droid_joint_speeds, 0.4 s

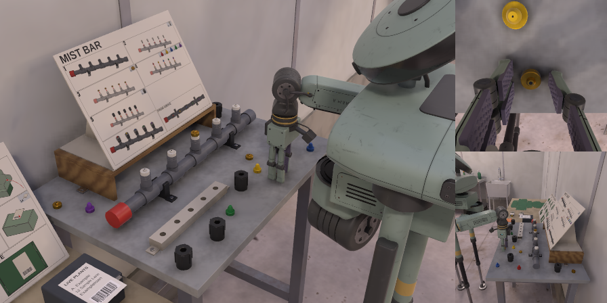R joints 107 97 -71 130 -72 100 -155, 485 -229 20, 0 0 -100, 0 -100 0, 38. Torso joints 579. Base. Camera -32 819 798, 46 -71 -53, -84 -55 0

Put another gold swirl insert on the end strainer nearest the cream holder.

[0.00, 0.00, 0.00, 0.00, 0.00, 0.01, -0.02, 0.89, 0.000, 0.000, 0.000, 0.000]
